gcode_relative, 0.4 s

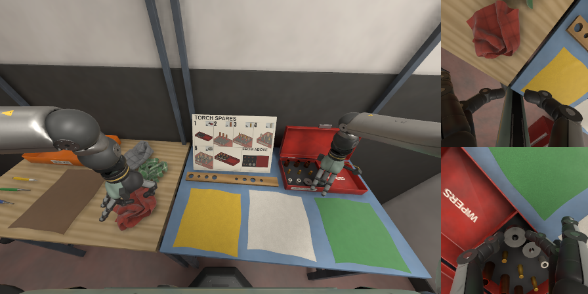R 524 -493 62, -12 -7 -99, -74 67 5, 34, tips 0 -26 145, 23 85 142, 0 25 146, -23 78 145. L 362 274 194, 0 1 -100, 44 -90 -1, 28, tips 0 24 129, 23 -102 129, 0 -22 131, -23 -103 129. Base. Head 0 45. Camera 136 -1 672, 70 0 -71, 0 -100 0

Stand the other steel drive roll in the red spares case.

T1 G91 G1 X1.2 Y0.8 Z-2.7 A0.0 B0.0 C0.0 S18.9
